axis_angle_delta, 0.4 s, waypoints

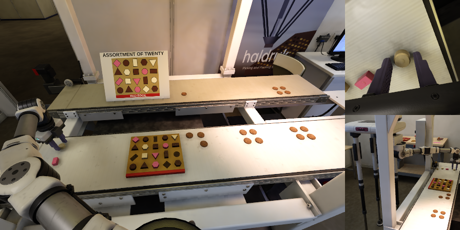R 735 495 23, -1 0 -100, 97 -23 -1, 36. Base. Head -4 42. Camera 253 -6 619, 74 -5 -67, -7 -100 0

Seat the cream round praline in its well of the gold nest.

position: 0.0 0.0 -0.2; rotation: 0.59 -0.73 -0.33 0.1; gripper: 2.4
base: 0.1 -0.1 0.0
head: 0.0 0.1
